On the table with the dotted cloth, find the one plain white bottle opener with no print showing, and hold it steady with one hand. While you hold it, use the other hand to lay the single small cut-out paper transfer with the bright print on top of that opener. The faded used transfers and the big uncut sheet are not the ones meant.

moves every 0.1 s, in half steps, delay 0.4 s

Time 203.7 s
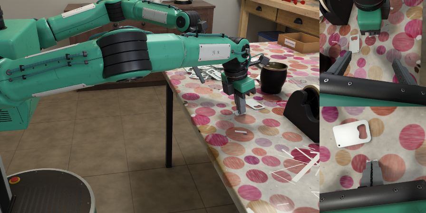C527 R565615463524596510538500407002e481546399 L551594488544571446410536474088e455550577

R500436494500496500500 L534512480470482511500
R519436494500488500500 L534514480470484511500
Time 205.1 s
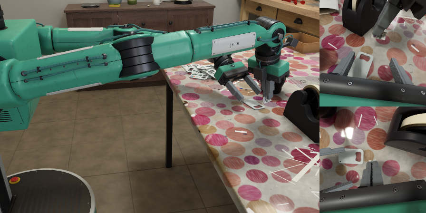C527 R584601460521597515558500419002e485553420 L575605475551550430419500442078e463576555

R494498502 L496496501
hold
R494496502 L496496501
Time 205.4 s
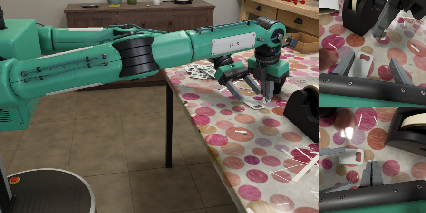C527 R584601461521597515558500418002e485553420 L575605475551550430419500442078e463576555

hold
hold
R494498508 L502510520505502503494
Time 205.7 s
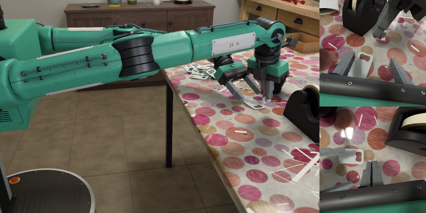C527 R584601461521597515558500418002e485553419 L575605475551550430419500442078e463576556

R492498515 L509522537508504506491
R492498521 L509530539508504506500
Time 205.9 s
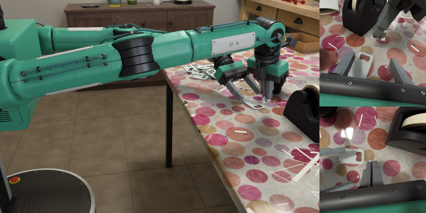C527 R584601461521597515558500418002e485553419 L575605475551550430419500442078e463575556

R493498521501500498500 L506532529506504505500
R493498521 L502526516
